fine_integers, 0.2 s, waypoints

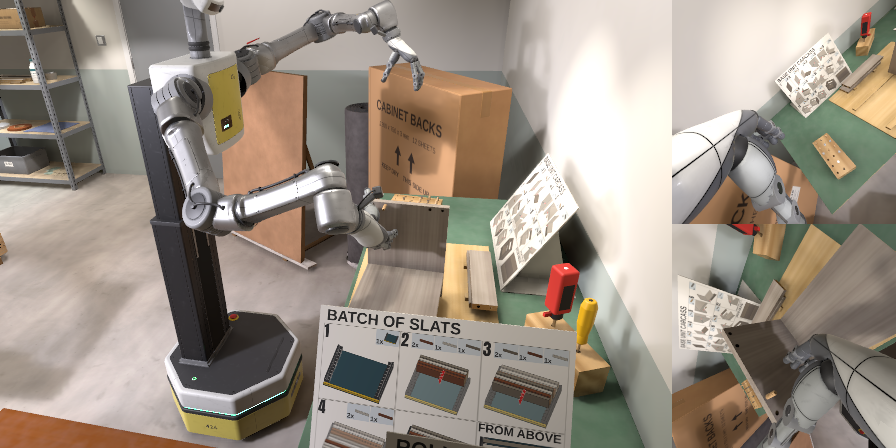R 675 -403 1010, 3 100 0, 43 -1 -90, 104, tips 9 -10 133, 24 112 135, 6 112 135, -11 112 131. L 650 283 1186, -17 0 -98, -97 18 17, 104, tips 9 10 133, 25 -112 134, 7 -113 135, -11 -114 132. Base. Camera 802 -1433 1509, -20 87 -45, 98 21 -3
67499,-40329,100985,-15514,-3322,-3711,10370,874,-1012,13301,2447,11237,13480,631,11219,13499,-1128,11240,13135,65017,28250,118602,19290,-23027,-1677,10370,873,1027,13289,2468,-11247,13449,676,-11265,13493,-1141,-11373,13176,0,0,0

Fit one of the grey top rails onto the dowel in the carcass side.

67469,-39851,102473,-16197,-4754,-3426,10370,895,-1033,13318,2487,11196,13532,625,11249,13497,-1120,11287,13122,65017,28309,118592,19281,-23019,-1651,10370,890,947,13340,2465,-11249,13447,674,-11267,13489,-1139,-11367,13178,-1,4,1
